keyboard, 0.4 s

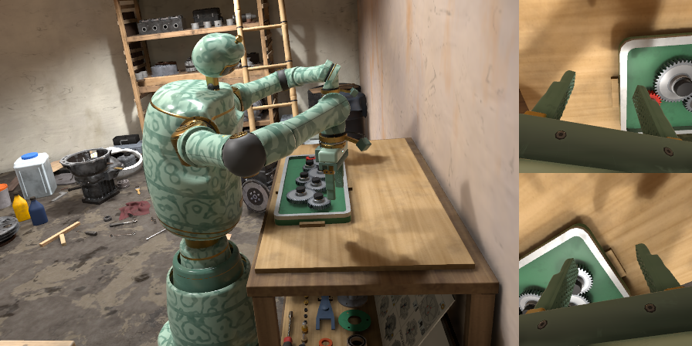R 145 487 1078, -1 100 0, -41 0 -91, 70. L 220 486 1620, 0 100 0, -41 0 -91, 70. Base. Camera 617, -4 36 93, 99 11 0

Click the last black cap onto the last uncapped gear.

esc
